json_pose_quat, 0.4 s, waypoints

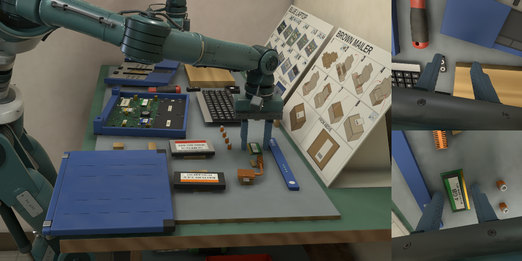R 541 -397 22, 0 0 -100, -95 30 0, 42. L 505 123 123, 0 0 -100, 38 92 0, 44. Base. Camera 3 -1402 506, 33 87 -37, 94 -34 3
{"right": {"position": [0.541, -0.397, 0.022], "rotation": [0.001, -0.591, 0.807, -0.001], "gripper": 0.042}, "left": {"position": [0.505, 0.123, 0.123], "rotation": [0.001, 0.194, 0.981, -0.001], "gripper": 0.044}, "base": [0.000, 0.000, 0.000]}

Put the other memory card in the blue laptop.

{"right": {"gripper": 0.019}, "left": {"position": [0.506, 0.123, 0.123]}}
